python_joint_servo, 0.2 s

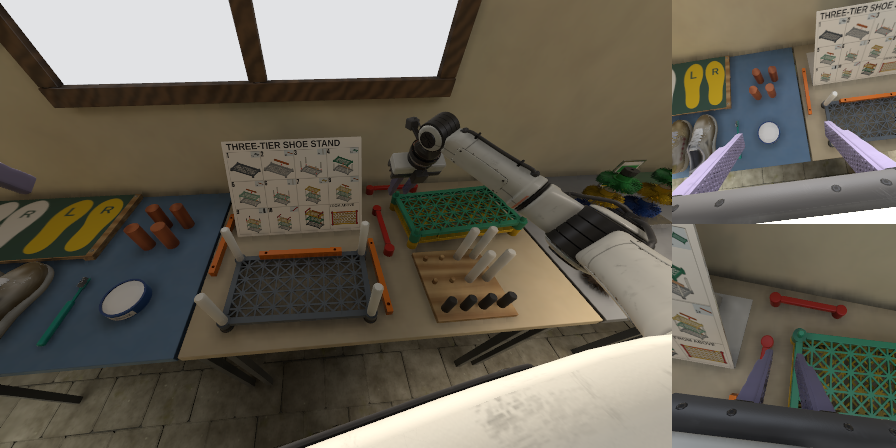R joints 57 44 -48 80 51 -81 32, 636 -353 143, 42 -6 -91, -14 -99 0, 36. L joints -16 117 38 103 112 -78 19, 479 368 419, 41 -7 -91, -18 -98 0, 128. Torso joints 396. Base. Head -15 47. Camera 147 -20 584, 66 -18 -73, -26 -97 0
right.servo_j([0.991, 0.770, -0.836, 1.403, 0.882, -1.411, 0.562])
right.gripper.move(0.036)
left.servo_j([-0.282, 2.044, 0.665, 1.792, 1.962, -1.366, 0.323])
left.gripper.move(0.128)
torso.move(0.396)
base.move(0.000, 0.000, 0.000)
head.move(-0.260, 0.820)

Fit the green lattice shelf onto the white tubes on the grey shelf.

right.servo_j([1.035, 0.687, -0.852, 1.253, 0.796, -1.414, 0.657])
left.servo_j([-0.283, 2.044, 0.665, 1.791, 1.962, -1.366, 0.322])
